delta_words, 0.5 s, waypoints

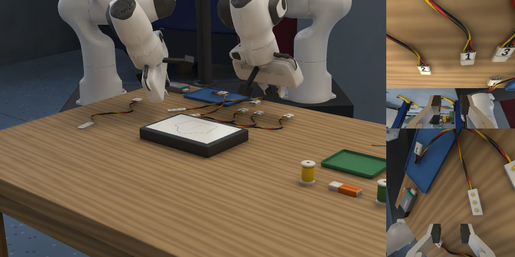R -90 458 1713, 32 85 43, -6 47 -88, 29. L 200 458 1641, 30 92 24, -69 3 72, 28. Camera 520, -1 32 95, 100 3 0

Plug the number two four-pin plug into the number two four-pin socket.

R left 69 up 1 away 28 tipnear 15 ccw 41 tipright 14 L right 10 down 1 near 43 tipaway 13 cw 1 tipright 12
